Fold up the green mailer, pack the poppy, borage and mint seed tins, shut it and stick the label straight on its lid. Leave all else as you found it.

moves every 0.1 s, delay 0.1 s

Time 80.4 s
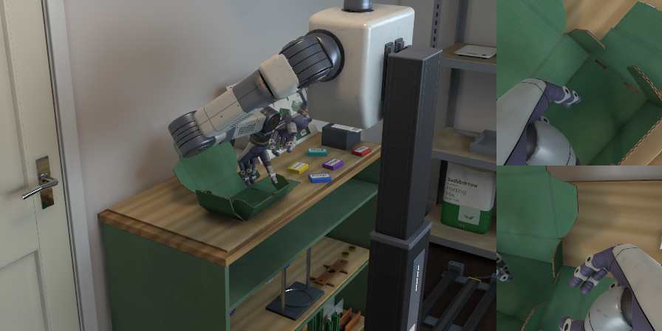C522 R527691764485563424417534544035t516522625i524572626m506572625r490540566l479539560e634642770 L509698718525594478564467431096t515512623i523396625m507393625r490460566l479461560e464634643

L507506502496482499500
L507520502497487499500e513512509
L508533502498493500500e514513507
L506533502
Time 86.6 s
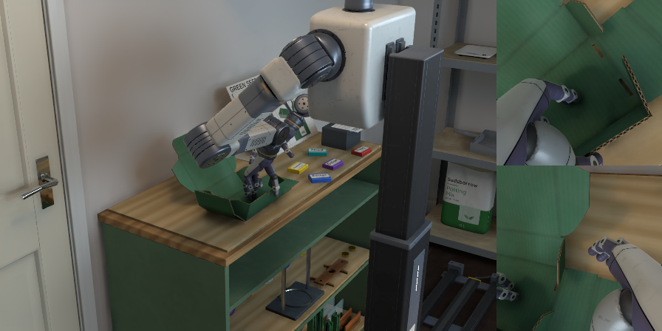C522 R518698760488568428419536547096t515468611i521625611m504626612r488626609l470622588e624649768 L513710720528594482579467448075t519481624i523394624m508389625r490460566l479461560e473643648

L501501500t500497500
Lt500496500
R496502499501500500500 L499502498499500498500t500496500
R487509497503500498500 L499506497498500495500
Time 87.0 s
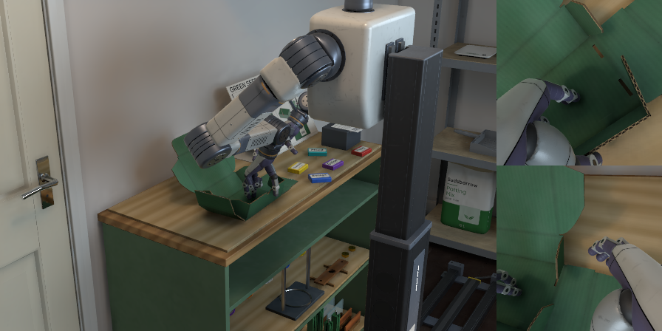C522 R520697761488567427419536546096t515468611i521625611m504626612r488626609l470622588e626647769 L513710721528594482579467449075t519480625i523394624m507387625r490460566l479461560e473643648

R479516494504500497500 L500509495497500494500t500499500
R475520493505501496500 L500510495496500494500t500501500m500500501
R473520491505501496500 Lt499503499
R472518486505501496500 L500510495496501495500
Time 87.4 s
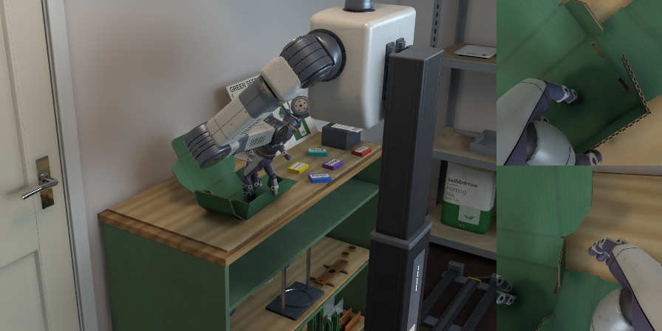C522 R513702759490571430420536548096t515468611i521625611m504626612r488626609l470622588e619652767 L512710721531593481578464449074t519479625i523394624m508386623r490460566l479461560e472643647

R474514480504500497500 Lt499501500
R480507476502500498500
R486500477499501500500 Lt500499501
R497497485494503504500 Lt500498501
